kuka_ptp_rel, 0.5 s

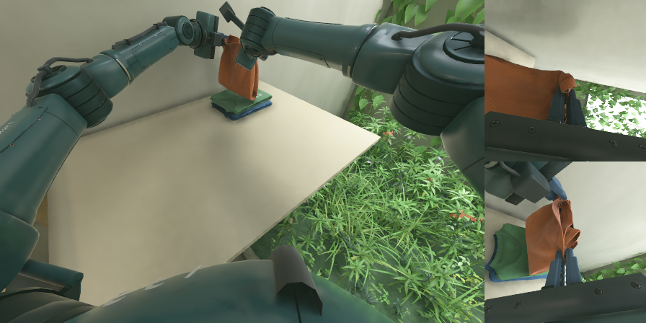R joints 106 -10 -104 45 -123 43 4, 722 124 225, 89 24 -39, 46 -38 80, 5. L joints 92 27 -78 42 88 -24 -103, 819 232 231, 92 -29 -26, 21 -18 96, 6. Torso joints 271. Base. Head 12 45. Camera 109 17 381, 69 15 -71, 21 -98 0

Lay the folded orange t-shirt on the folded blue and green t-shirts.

R: PTP_REL {A1 -3.05, A2 -2.18, A3 -1.41, A4 -7.38, A5 -1.28, A6 -4.72, A7 -3.52}
R: GRIP(2.8)
L: PTP_REL {A1 -3.64, A2 -9.18, A3 11.07, A4 -15.48, A5 10.69, A6 2.98, A7 -21.98}
L: GRIP(4.1)
